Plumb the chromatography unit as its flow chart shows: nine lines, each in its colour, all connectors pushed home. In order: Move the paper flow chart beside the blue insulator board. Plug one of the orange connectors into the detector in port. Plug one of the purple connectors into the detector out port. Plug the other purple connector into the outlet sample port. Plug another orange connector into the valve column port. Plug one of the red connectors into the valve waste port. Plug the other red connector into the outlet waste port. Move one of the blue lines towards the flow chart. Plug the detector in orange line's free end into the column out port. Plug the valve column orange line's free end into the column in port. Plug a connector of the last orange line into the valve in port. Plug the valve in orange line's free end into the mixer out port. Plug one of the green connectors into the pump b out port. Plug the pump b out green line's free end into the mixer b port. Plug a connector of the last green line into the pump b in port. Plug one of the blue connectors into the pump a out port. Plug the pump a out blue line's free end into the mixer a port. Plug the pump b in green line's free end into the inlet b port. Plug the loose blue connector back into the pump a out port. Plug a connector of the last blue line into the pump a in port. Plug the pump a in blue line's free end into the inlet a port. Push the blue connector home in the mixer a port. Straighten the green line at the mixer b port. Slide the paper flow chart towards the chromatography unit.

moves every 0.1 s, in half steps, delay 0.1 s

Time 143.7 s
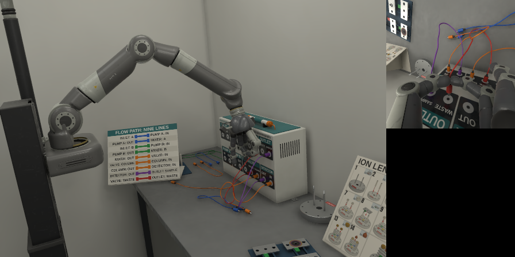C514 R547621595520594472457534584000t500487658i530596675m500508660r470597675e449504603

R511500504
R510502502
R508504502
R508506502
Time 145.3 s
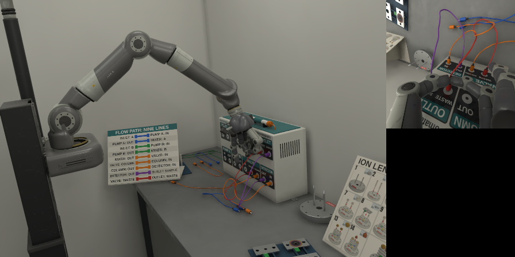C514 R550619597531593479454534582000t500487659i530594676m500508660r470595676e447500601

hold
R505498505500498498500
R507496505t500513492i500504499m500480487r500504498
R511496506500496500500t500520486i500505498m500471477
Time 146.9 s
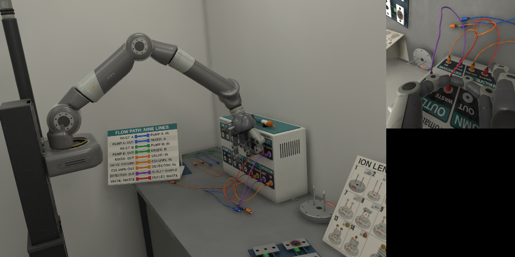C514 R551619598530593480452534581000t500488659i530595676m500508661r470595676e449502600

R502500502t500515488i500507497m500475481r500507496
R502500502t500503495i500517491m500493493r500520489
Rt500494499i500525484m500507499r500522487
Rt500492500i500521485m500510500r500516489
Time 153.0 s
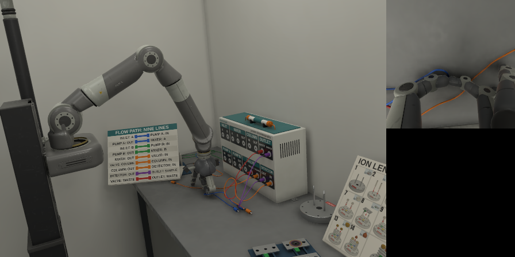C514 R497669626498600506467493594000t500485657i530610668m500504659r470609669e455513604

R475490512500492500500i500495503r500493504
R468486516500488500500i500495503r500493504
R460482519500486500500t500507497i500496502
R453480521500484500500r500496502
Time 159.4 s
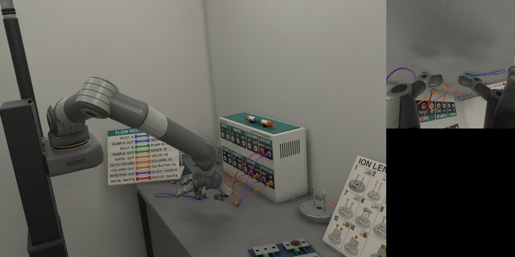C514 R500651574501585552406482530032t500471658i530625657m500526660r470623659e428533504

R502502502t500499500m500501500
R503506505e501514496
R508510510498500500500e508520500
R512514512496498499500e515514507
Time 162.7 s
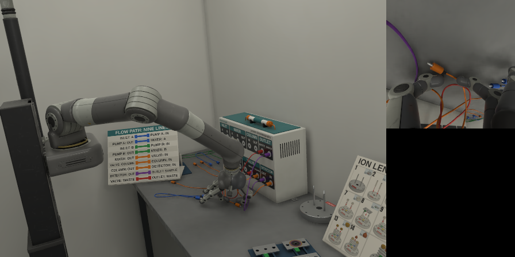C514 R523669595498593536404488524023t500475657i530625657m500522660r470622659e456546531

Rt500503501m500495500
Rt500503501m500495500
Rt500504501m500495500
Rt500504500m500495500
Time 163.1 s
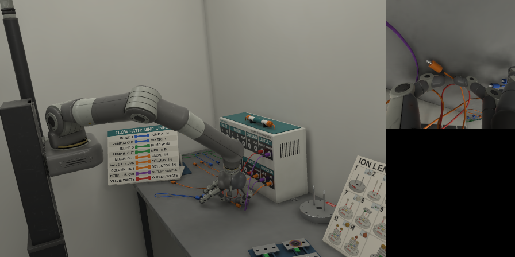C514 R523669595498593536404488524015t500478658i530625657m500516660r470622659e456546531

Rt500504500m500495500
Rt500504500m500495500
Rt500504501m500495500
Rt500504501m500495500
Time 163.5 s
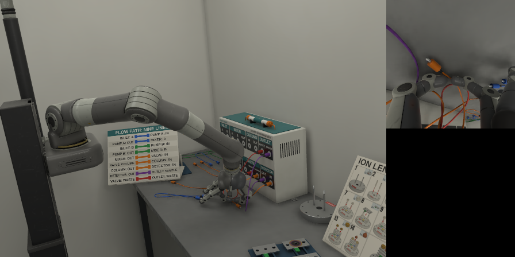C514 R523669595497593536404488524005t500482657i530625657m500510660r470622659e456546531

Rt500504501m500494500
Rt500504500
Rt500504500
Rt500505500
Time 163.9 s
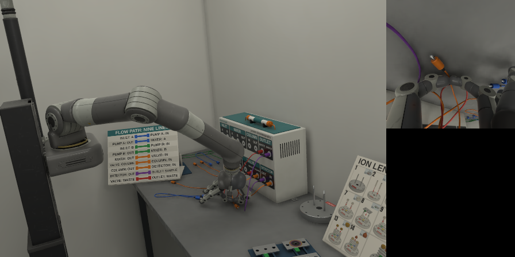C514 R523669595497593536404488524000t500486658i530625657m500505661r470622659e456546531

Rt500502500
Rt500502498i500498502m500493496r500501499
Rt500505497i500493506m500489493r500498502
Rt500507496i500493506m500486491r500494505
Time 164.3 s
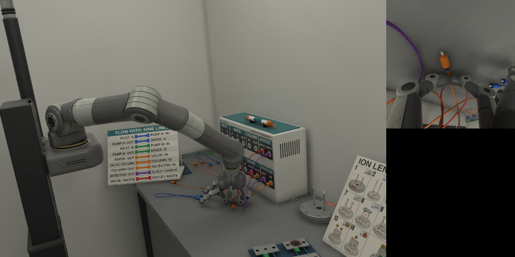C514 R523669595497593536404488524000t500487658i530625657m500505662r470622659e456546531

Ri500492506r500492507
Ri500492506r500491506
Ri500492506r500493505
Ri500492505r500493505
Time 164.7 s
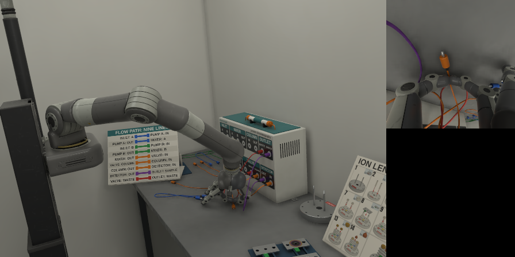C514 R523669595497593536404488524000t500487658i530615664m500505661r470613667e456546531

Ri500492505r500492505
Ri500492505r500496503
Ri500492505
Ri500492505r500499500
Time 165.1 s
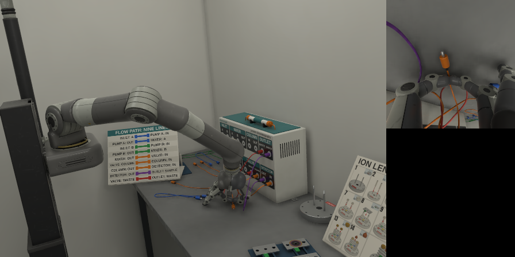C514 R523669595497593536404487524000t500487658i530610668m500505662r470605672e456546531

Ri500492505r500502499
Ri500492505
Ri500492505
R498504500
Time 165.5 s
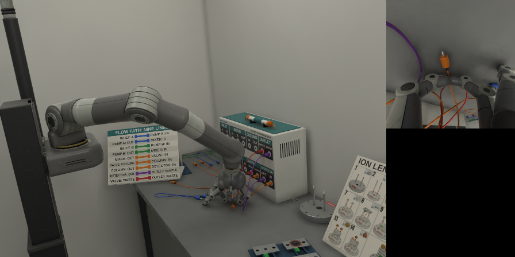C514 R523669595496593536404487524000t500487658i530608669m500505662r470604673e456546531

R496502497498502498500
R493498493496504497500
R488496488494504499500
R481492482492508500500m500486491
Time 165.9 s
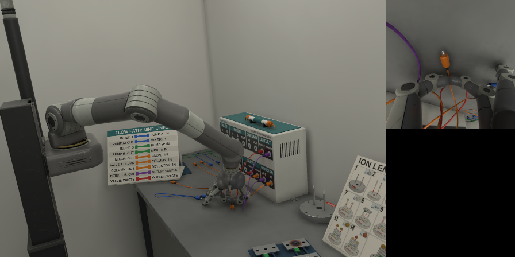C514 R522668595496594535404487526000t500487658i530606671m500505662r470606672e456544531

R476490479488512500500i500496502
R474490479485514501500i500497501
R471488480485518503500
R472492478485522503500i500497501
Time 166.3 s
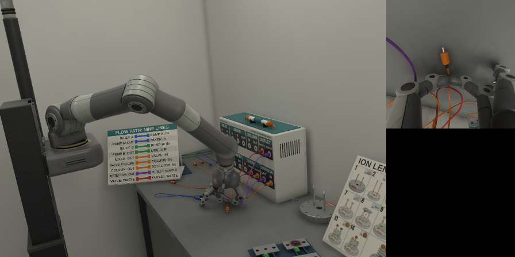C514 R517666590498596527407488535000t500487658i530600674m500505662r470606672e455536532

R471494480487524506500i500496502
R471496480487524506500i500496502
R471498480487524506500
R471500482487526506500
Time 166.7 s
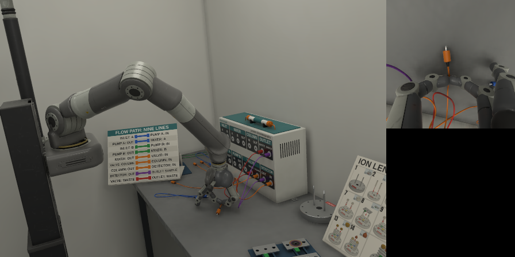C514 R511665585499598517415490552000t500487658i530596676m500505662r470606672e454526537

R473502483489526506500
R474504485491524506500
R476508485491522506500e501490515
R480512488493518505500
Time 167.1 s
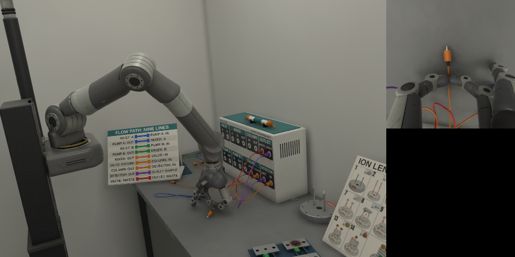C514 R505666581498600510428492569000t500487658i530595676m500505662r470606672e454520542

R485510491495514503500
R489508492495510503500t500506496m500488492
R493508497498506502500t500506497i500499500m500489493
R496508499m500488492
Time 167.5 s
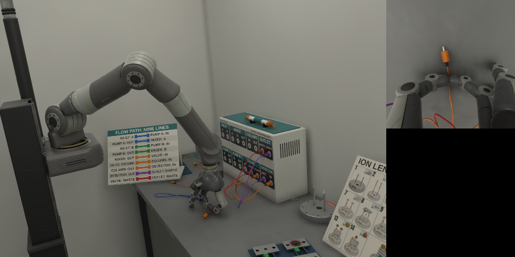C514 R501668579495600506436493577000t500487658i530595676m500505662r470606672e454519544

Rt500507496m500487491
Rm500486491
hold
hold
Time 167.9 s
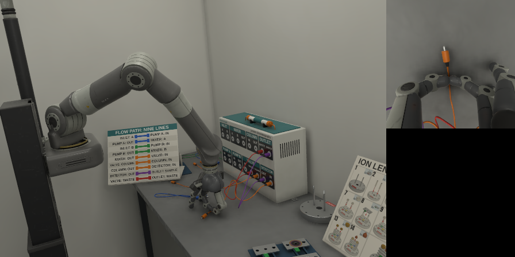C514 R501668579494600506438492578000t500487658i530595676m500505662r470606672e454520544

Rt500506496i500502499m500489492r500504497
Rt500501498i500513493m500498495r500510493
Rt500496500i500523487m500508498r500517487
Rt500494500i500523485m500512499
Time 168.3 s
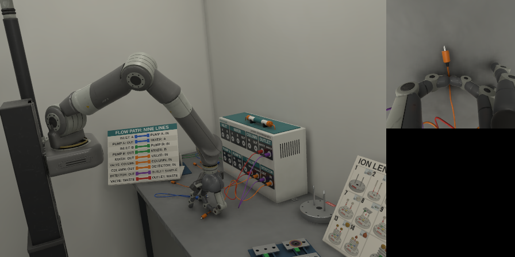C514 R501669579494600506438492578000t500487657i530603672m500506661r470610669e454520544

Rt500494501i500517488m500512500r500509493
Ri500506495m500506500r500505495
R500500500i500505496m500502500r500503497
Ri500504496
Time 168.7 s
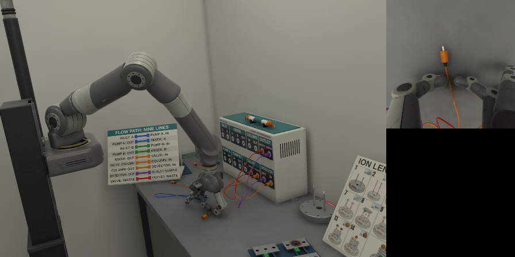C514 R501669579495600506437493577013t500481658i530621660m500517660r470623659e455520544

R500494500
R500484500i500503497
R496464497500506500500i500503497
R491440494500512500500
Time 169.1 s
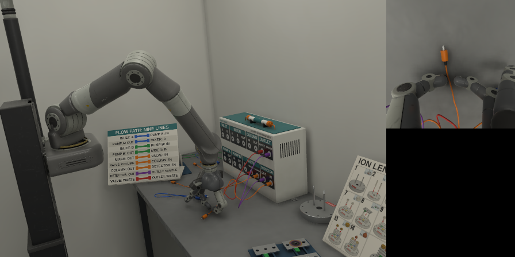C514 R501666579495600505438493578013t500480658i530621660m500517660r470624657e454518544

R480428486500526498500
R464430477502550498500i500503497
R453448467503568496500
R446472461503578496500
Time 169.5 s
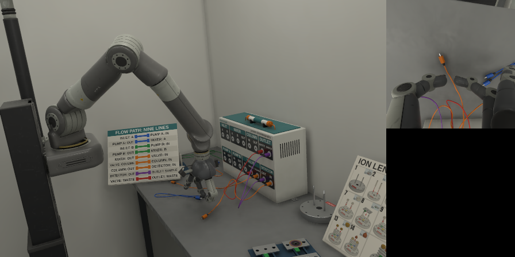C514 R495651575499600507463493593014t500480658i530620661m500517660r470625657e445505543

R446492461501584496500i500503497
R450506462501586496500
R454514465499584496500i500503497
R458516465498584498500i500503497
